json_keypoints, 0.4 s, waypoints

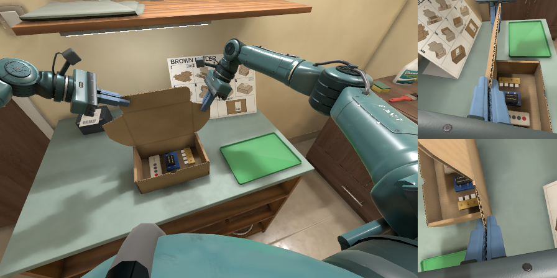R 615 -172 197, 2 51 -86, 100 0 2, 2. L 596 73 283, 19 -82 -55, -95 -1 -31, 2. Base. Head -18 45. Camera 106 -25 563, 67 -22 -71, -31 -95 0
{"right": {"points": [613.0, -232.5, 300.3, 604.1, -171.6, 196.8, 626.3, -171.5, 197.3]}, "left": {"points": [573.6, 170.9, 348.4, 585.3, 72.7, 279.6, 606.6, 73.0, 286.4]}, "base": [0.0, 0.0, 0.000], "head": [-0.316, 0.785]}

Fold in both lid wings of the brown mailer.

{"right": {"points": [613.6, -232.4, 300.2, 605.3, -171.4, 196.7, 625.2, -171.4, 197.0]}, "left": {"points": [524.0, 171.9, 312.9, 568.7, 73.4, 260.0, 582.1, 73.5, 274.8]}, "base": [0.0, -0.1, 0.000], "head": [-0.313, 0.785]}
